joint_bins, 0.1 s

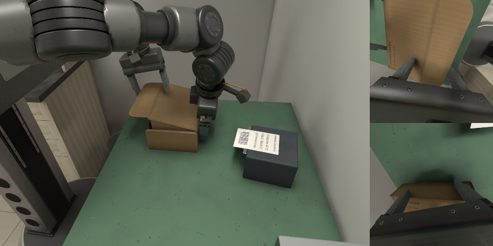R joints 101 0 -118 60 -55 37 -24, 615 -6 53, -11 30 -95, 3 -95 -31, 110. L joints 118 4 -112 117 -64 6 113, 455 46 101, 19 0 -98, -98 -3 -19, 80. Torso joints 682. Base. Camera 663 -566 474, -15 78 -61, 99 16 -3

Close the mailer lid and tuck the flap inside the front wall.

128 128 128 128 128 128 128 254 128 128 128 128 128 126 128 186 128 128 128 128
